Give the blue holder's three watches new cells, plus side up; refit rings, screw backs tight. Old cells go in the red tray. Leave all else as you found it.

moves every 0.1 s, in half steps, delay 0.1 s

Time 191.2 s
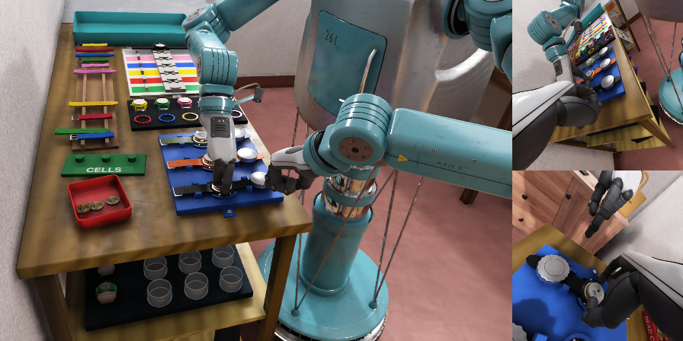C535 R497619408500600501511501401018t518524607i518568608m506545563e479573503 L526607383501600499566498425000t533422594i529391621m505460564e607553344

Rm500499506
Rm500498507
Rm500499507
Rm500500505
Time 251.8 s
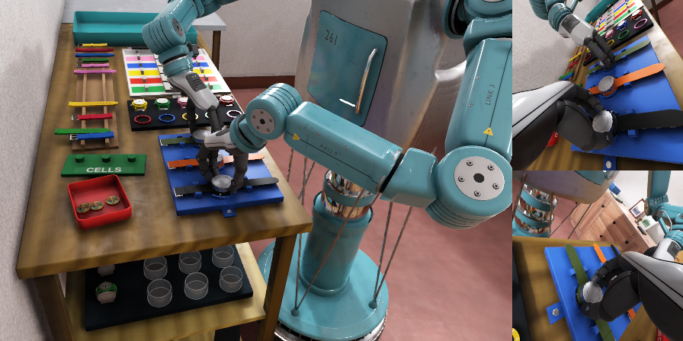C535 R483616451500600500571500430037t514521624i524573625m506573625e471561533 L497616408500600500571500430037t515479624i524427625m506427625e577574358

R500500500500610500500e540534564 L500502500500612500500
R502502500500610500500i499495499e559566544 L500502500500612500500
R500502502500612500500t502511498m500495498 L500500502500610500500t500484497i499507499m500507499
R498500500500598500500t501506499i500497500m500497499 L500500500500596500500t500491498i499504499m500504499
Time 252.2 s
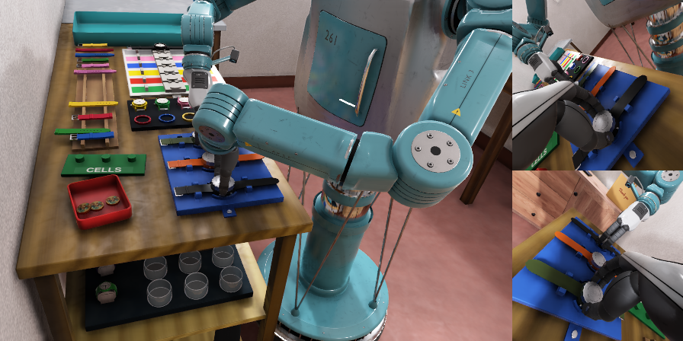C535 R483616451500600501491501400037t514521624i524573625m506573625e482571547 L497616408500600500490500400037t516479624i524427625m506428625e558567364

R498500500498570500500t500501500i500499500m500499500 L500500500500568500500t500499500i500501500m500501500
R498500500t500499500i500501500m500501500 L500500500500532500500t500501500i500499500m500499500
R500500500500496500500t500499500i500502500m500502500 L500500500498496500500t500501500i500499500m500499500
R500500500502460502500t500498500i500502500m500502500 L500500500498460500500t500501500i500498500m500498500
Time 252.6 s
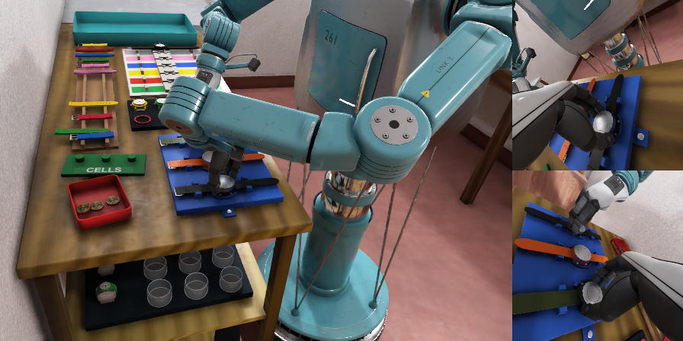C535 R483616451500600500464500407041t514519624i524574625m506575625e485575546 L497616408500600500463500407040t516481624i524425625m506426625e552565368

R502502500502422500500t500497500i500503500m500503500 L500500500500422500500t500502500i500497500m500497500
R500500500500400500500t500496500i500503500m500504500 L500500498500400502500t500503500i500497500
R498498500498394500500m500503500 L500500498500394500500t500503500
R498498500500394500500 L500500500500394500500t500502500m500498500
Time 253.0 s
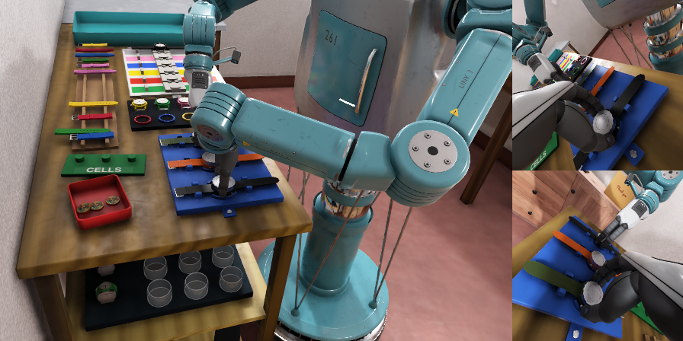C535 R483616451500600500517500401047t514516624i524577625m506578625e480568546 L497616408500600499517499401045t515483624i524422625m507423625e562569362

R500498498500392498500i500501500 L500500502502392500500
R500498498500396498500t501504500i500497500m500497500 L500500500502396502500t500497500i500503500m500503500
R500498498498418498500t501506500i500495500m500495500 L500498500502420502500t500495500i500505500m500505500
R500500500500450500500m500495500 L500498500502450500500t500495500m500505500
